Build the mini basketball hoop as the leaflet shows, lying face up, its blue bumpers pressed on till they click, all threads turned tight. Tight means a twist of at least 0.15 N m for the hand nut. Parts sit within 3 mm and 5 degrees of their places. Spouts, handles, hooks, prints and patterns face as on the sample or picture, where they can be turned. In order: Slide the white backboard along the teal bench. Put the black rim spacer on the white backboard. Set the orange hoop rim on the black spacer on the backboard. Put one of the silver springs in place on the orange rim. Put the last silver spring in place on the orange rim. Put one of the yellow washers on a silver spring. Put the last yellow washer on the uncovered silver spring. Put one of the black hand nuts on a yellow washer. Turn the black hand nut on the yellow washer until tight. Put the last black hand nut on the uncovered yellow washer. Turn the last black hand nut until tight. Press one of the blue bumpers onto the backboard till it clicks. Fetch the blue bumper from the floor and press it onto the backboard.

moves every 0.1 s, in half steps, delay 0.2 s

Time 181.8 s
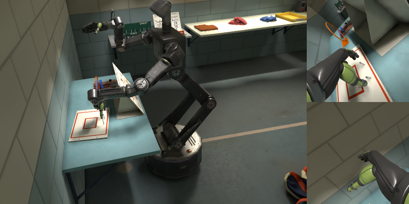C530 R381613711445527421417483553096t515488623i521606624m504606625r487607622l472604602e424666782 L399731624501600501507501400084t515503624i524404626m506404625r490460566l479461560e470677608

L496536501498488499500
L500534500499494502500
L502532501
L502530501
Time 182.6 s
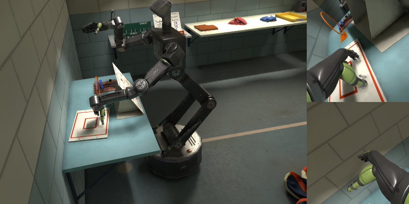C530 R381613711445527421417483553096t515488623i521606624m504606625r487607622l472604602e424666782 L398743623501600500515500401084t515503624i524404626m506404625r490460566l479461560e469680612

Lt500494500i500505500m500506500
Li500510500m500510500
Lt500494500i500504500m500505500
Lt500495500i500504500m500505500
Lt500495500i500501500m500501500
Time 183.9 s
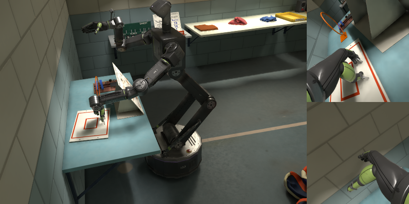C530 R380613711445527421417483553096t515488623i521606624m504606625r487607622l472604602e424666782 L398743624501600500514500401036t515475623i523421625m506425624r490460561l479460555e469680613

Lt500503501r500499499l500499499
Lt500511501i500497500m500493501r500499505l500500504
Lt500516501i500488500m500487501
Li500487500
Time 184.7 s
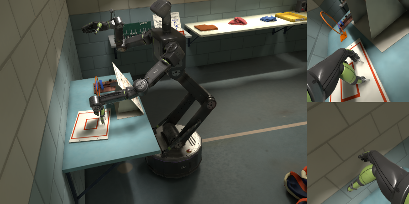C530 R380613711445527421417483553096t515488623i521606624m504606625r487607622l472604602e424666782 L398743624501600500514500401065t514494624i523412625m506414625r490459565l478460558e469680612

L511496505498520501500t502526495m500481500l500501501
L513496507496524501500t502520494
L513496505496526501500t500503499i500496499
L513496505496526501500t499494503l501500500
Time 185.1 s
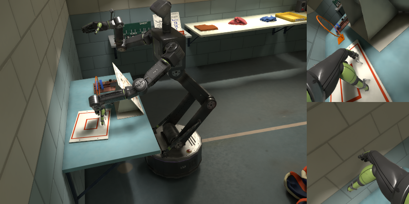C530 R381613711445527421417483553096t515488623i521606624m504606625r487607622l472604602e424666782 L400743624500600498502498400096t516520620i524398625m506395626r490460566l478461559e468679614

L513498505496524501500t499491504
L513498507496524499500
L513498507498526499500
L513496505498526501500
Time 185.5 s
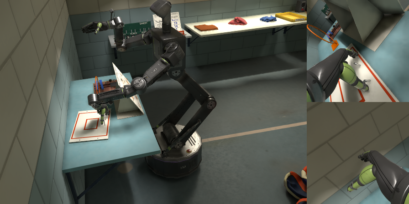C530 R381613711445527421417483553096t515488623i521606624m504606625r487607622l472604602e424666782 L402743625499600495485495401096t515514622i524394624m506394625r490460566l479461559e466678615

L513496505496526501500
L515498506496524501500
L513498507496522501500
L511502505496520499500
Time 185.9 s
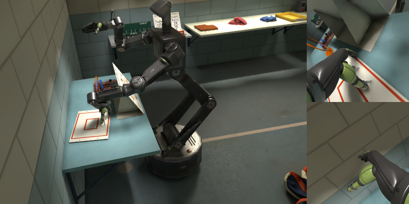C530 R381613711445527421417483553096t515488623i521606624m504606625r487607622l472604602e424666782 L404743627497600493464493407096t515513623i524394624m506394625r490460566l479461559e464677617

L509504504498516499500
L506508502
L504512499
L504510501
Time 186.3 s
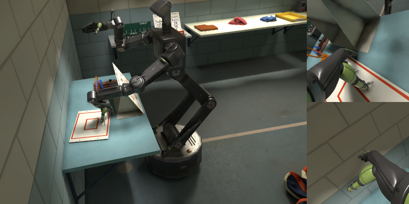C530 R380613711445527421417483553096t515488623i521606624m504606625r487607622l472604602e424666782 L405744627496600492454491412096t515513623i524394624m506394625r490460566l479461559e464678618

L504508501
L502504501
L502500501
hold
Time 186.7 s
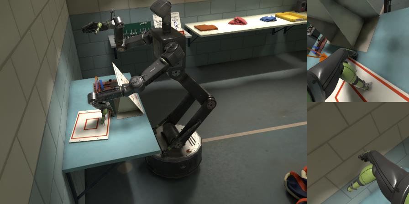C530 R381613711445527421417483553096t515488623i521606624m504606625r487607622l472604602e424666782 L406746627497600492454491411096t515513623i524394624m506394625r490460566l479461559e463678620

hold
hold
hold
hold
L504498499
hold
hold
hold
Lr499499501
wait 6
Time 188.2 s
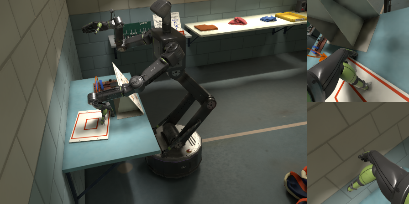C530 R380613711445527421417483553096t515488623i521606624m504606625r487607622l472604602e424666782 L406746627497600492454491411096t515513623i524394624m506394625r491460566l479461559e463678620

hold
hold
Lr501500500
hold
hold
hold
hold
hold
Lr499501501
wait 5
Lr500499500
hold
hold
hold
hold
L504498499500490500500r501500500
L505498495500478500500
L509498490502476501500
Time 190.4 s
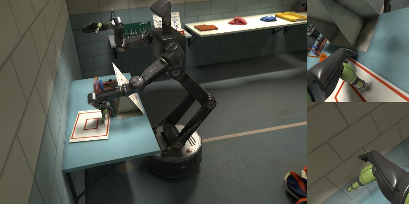C530 R381613711445527421417483553096t515488623i521606624m504606625r487607622l472604602e424666782 L406746627497600492454491411096t515513623i524394624m506394625r490460566l479461559e463678620

L513498483501480502500
L516498477500482500500
L520500472500480500500t504501500m497500500
L523500467502476500500t506501500r499501500
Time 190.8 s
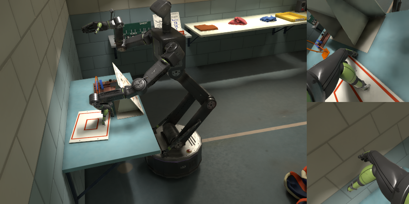C530 R381613711445527421417483553096t515488623i521606624m504606625r487607622l472604602e424666782 L407746625498600491469491405096t511511623i524394624m509393625r491459566l479461559e469681613

L525500461502474500500m495501500
L523500460500474502500t509502500r499501501
L521500468500476502500t510503500m495502500e533504467
L513500481500482500500t512503500m495502500r500500501e520500478
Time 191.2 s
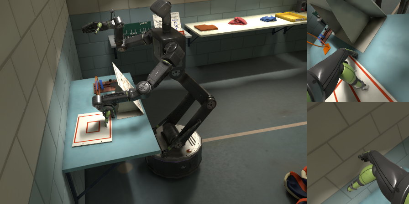C530 R381613711445527421417483553096t515488623i521606624m504606625r487607622l472604602e424666782 L411746619499600491482491402096t509510623i524394624m508393625r490460565l479461559e477684606

Lt512503499
Lt512503499
Lt512502499m496501501
Lt510502500m496501501
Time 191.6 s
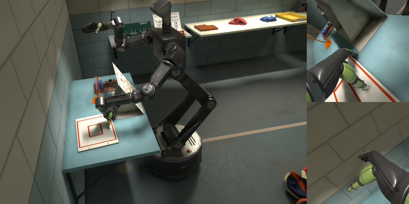C530 R381613711445527421417483553096t515488623i521606624m504606625r487607622l472604602e424666782 L413746615500600491490491401096t512512623i524394624m507394625r490460566l479461559e479684604

hold
L502498499t510502500
Lt511502499
hold
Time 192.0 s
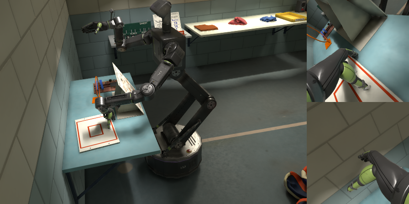C530 R381613711445527421417483553096t515488623i521606624m504606625r487607622l472604602e424666782 L413746615500600491490491401096t515512623i524394624m505393625r490460566l479461559e479684604

hold
Lt510501499
Lt508501500m498502500
Lt507501500
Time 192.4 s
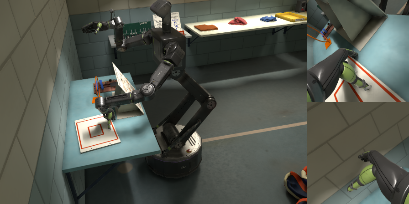C530 R380613711445527421417483553096t515488623i521606624m504606625r487607622l472604602e424666782 L413746615500600491490491401096t517513623i524394624m505394626r490460566l479461559e479684604

Lt505501500
Lt502500499m499501500
Lt501500499
Lt500499500
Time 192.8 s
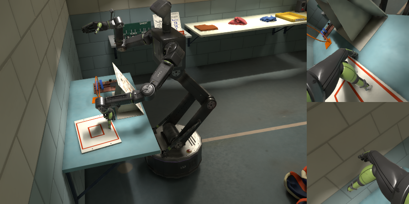C530 R381613711445527421417483553096t515488623i521606624m504606625r487607622l472604602e424666782 L413746615500600491491491401096t519513623i524394624m505394625r490460566l479461559e480684603

L502498501502502501500
L502498501500512500500t498500500m499500500
L503496497500518500500t500500499m501500500
L503496488500512500500t498500500m502499500
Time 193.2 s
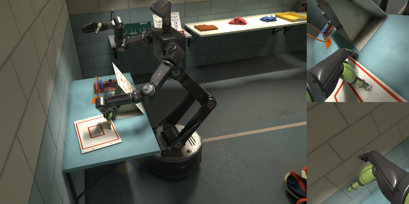C530 R381613711445527421417483553096t515488623i521606624m504606625r487607622l472604602e424666782 L414746615500600491490491401096t518512623i524394624m505394625r490460566l479461559e480684603

L504498486499502502500
L502498492499488502500t498500501
L506498493500480500500r500499500
L509498488500478500500
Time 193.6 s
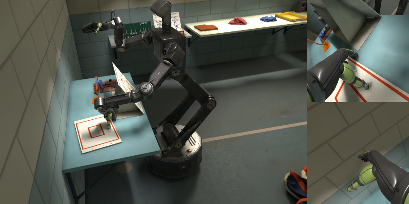C530 R380613711445527421417483553096t515488623i521606624m504606625r487607622l472604602e424666782 L414746613499600491483491402096t516512623i524394624m506394625r490460566l479461559e479683604

L513500481500478500500
L515500475500474500500
L515500473500474500500t506501500m497502500
L514500477500476500500t508502500
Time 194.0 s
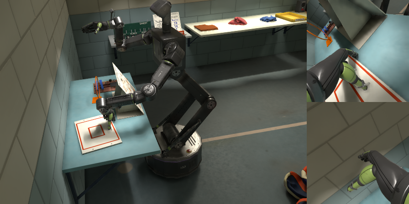C530 R381613711445527421417483553096t515488623i521606624m504606625r487607622l472604602e424666782 L415746611500600491498491400096t510511623i524394624m509392625r490459566l479461559e483684600

L511500480500478502500t509503500m495503500
L511502480500476502500t509503500
L511500482500476500500t511504500m494503501r501500501
L509500488500482500500t511505499
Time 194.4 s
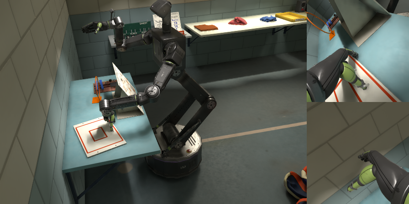C530 R381613711445527421417483553096t515488623i521606624m504606625r487607622l472604602e424666782 L417746606502600491513491401096t510510623i524394624m510393625r490460565l479461559e489685597

Lt512505499m493502501r500501501
Lt512505499
Lt513504499
L502500499m495501500r500500501
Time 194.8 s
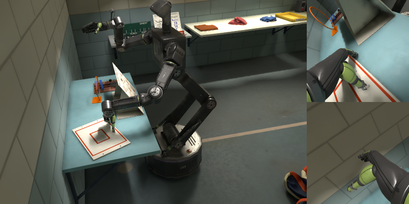C530 R381613711445527421417483553096t515488623i521606624m504606625r487607622l472604602e424666782 L418746605502600491520491402096t512512623i524394624m507394625r490460566l479461559e491685596

Lt512503499
Lt512502499
Lr500499500
Lt511501500
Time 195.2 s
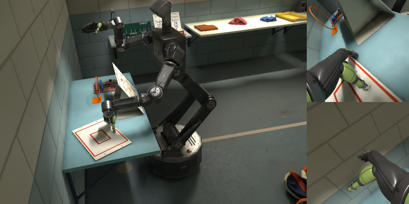C530 R380613711445527421417483553096t515488623i521606624m504606625r487607622l472604602e424666782 L418746604503600491520491402096t515514622i524394624m505394625r490460567l479461559e491686596

Lt510501500
hold
Lt508500500m498500500
Lt507500500
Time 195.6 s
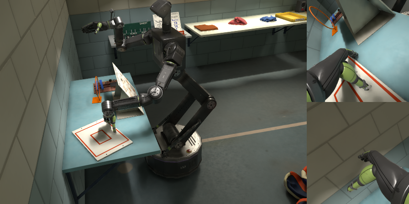C530 R381613711445527421417483553096t515488623i521606624m504606625r487607622l472604602e424666782 L418746604503600491520491403096t518514623i524394624m505394625r490460567l479461559e491686596

Lt506500500m499500500
Lt505500500
Lt504500500m500501501
Lt503500500
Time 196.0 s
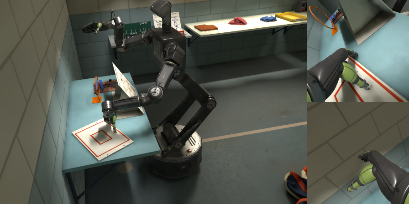C530 R381613711445527421417483553096t515488623i521606624m504606625r487607622l472604602e424666782 L418746604503600491521491403096t519513623i524394624m504394625r490460567l479461559e491686596

L507498498t502500500
L517498492500496500500t501499500m500501500
L526500488500492500500t501499500
L530500487500492500500t502501500m501501500
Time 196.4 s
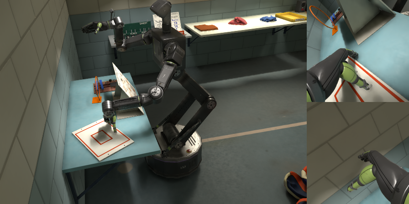C530 R380613711445527421417483553096t515488623i521606624m504606625r487607622l472604602e424666782 L420746604503600491522491403096t517512623i524394624m505393626r490460567l479461559e492686595

L536500487500490500500t505501500
L543500484500486500500t507501500m500501500r500501500
L549500486500484500500t506501500
L551500488500484500500r500501499
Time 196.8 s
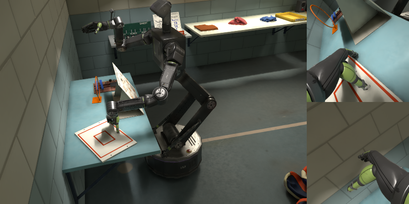C530 R381613711445527421417483553096t515488623i521606624m504606625r487607622l472604602e424666782 L426746601503600491528490405096t513512623i524394624m508394626r490459566l479461559e501686591

L550500492502484501500t507501500
L549500496502486501500t508501500m497501500
L535500499500488500500t509501500r499500500
L516500500t509501500
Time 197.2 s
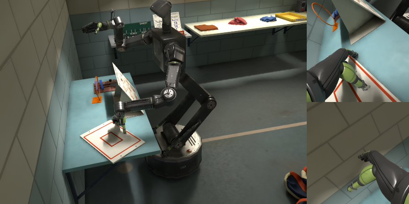C530 R381613711445527421417483553096t515488623i521606624m504606625r487607622l472604602e424666782 L435746599504600492536491407096t512512623i524394624m508394626r490460566l479461559e510686588

hold
L502498501m497500500
hold
Lt506500500r501500500
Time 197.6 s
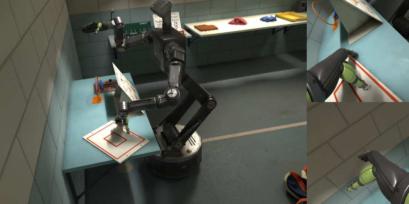C530 R381613711445527421417483553096t515488623i521606624m504606625r487607622l472604602e424666782 L438746599504600491539491408096t515513623i524394624m507394625r489460566l479461559e515685586

Lt505500500
Lt504500500
L504498501t505500500
L512498503t504500500
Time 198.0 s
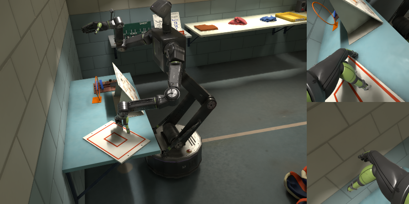C530 R381613711445527421417483553096t515488623i521606624m504606625r487607622l472604602e424666782 L439746599504600492539491408096t516513623i524394624m506393625r490460566l479461559e516685586

L522498504e519488490
L528498503
L532498504
L533498507r499499500
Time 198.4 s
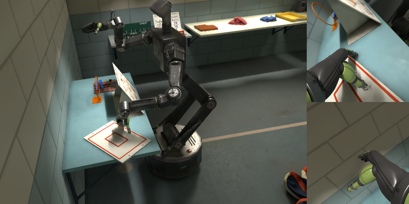C530 R381613711445527421417483553096t515488623i521606624m504606625r487607622l472604602e424666782 L442746599504600491539491408096t514512623i524394624m505393625r491460566l479461559e519683585

L533498507
L537498508m500501500
L541498509500496500500
L547498510t506500500m501501500
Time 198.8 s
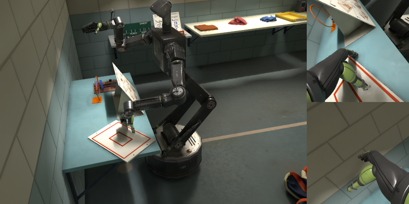C530 R381613711445527421417483553096t515488623i521606624m504606625r487607622l472604602e424666782 L449746600504600491539490408096t514512623i524394624m505393625r490460566l479461559e526681583

L551498511500496500500
L549498511
L545498512
L529498508t505501499
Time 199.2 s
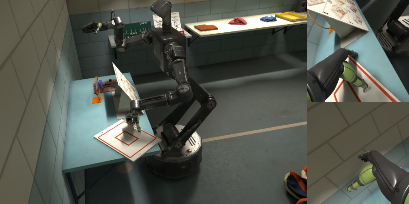C530 R381613711445527421417483553096t515488623i521606624m504606625r487607622l472604602e424666782 L458746602504600491541490409096t515511623i524394624m506394625r490460566l479461559e534675581

hold
L501498502t505501499
L501498502500496500500t504503499
Lt504505498
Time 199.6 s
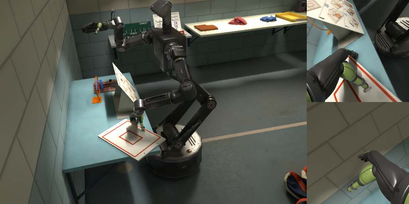C530 R381613711445527421417483553096t515488623i521606624m504606625r487607622l472604602e424666782 L462746602504600491541491409096t516511622i524394624m507394625r490460566l479461559e537673580

hold
L502496501t503504498m499500500
L501490502500500500500
L502480507t502503499
L502458507
